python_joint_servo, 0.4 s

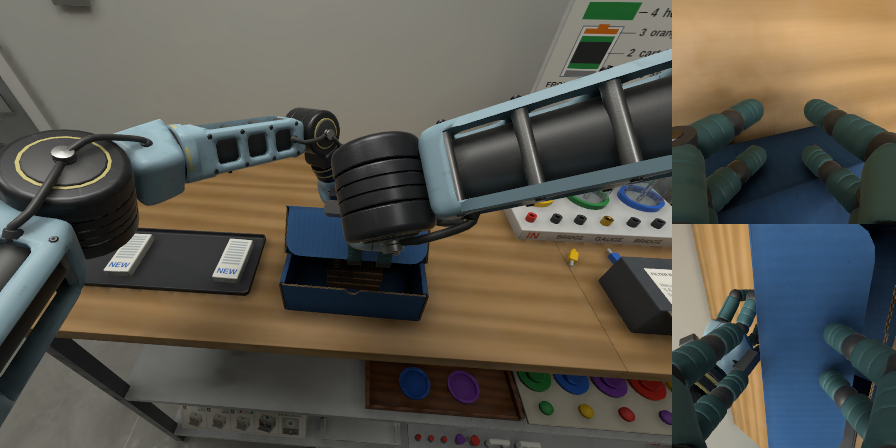R joints 136 17 -115 120 -97 69 105, 461 -21 1038, 65 -3 -76, -76 3 -65, 52, tips 19 -34 131, 19 34 131, -19 34 131, -19 -34 131. L joints 99 10 -112 57 -58 58 -56, 609 -8 907, 12 -38 -92, -9 -92 37, 26, tips 19 21 131, 19 -21 131, -19 -21 130, -19 21 131. Torso joints 646. Base. Camera 135 6 1349, 71 5 -70, 7 -100 0
right.servo_j([2.379, 0.305, -2.000, 2.099, -1.687, 1.206, 1.828])
right.gripper.move(0.052)
right.move_thumb(0.019, -0.034, 0.131)
right.move_index(0.019, 0.034, 0.131)
right.move_middle(-0.019, 0.034, 0.131)
right.move_ring(-0.019, -0.034, 0.131)
left.servo_j([1.722, 0.178, -1.952, 0.988, -1.010, 1.017, -0.986])
left.gripper.move(0.026)
left.move_thumb(0.019, 0.021, 0.131)
left.move_index(0.019, -0.021, 0.131)
left.move_middle(-0.019, -0.021, 0.130)
left.move_ring(-0.019, 0.021, 0.131)
torso.move(0.646)
base.move(0.000, 0.000, 0.000)

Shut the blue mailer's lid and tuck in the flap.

right.servo_j([2.270, 0.287, -2.054, 2.003, -1.638, 1.138, 1.734])
left.move_index(0.019, -0.022, 0.131)
left.move_ring(-0.019, 0.022, 0.131)
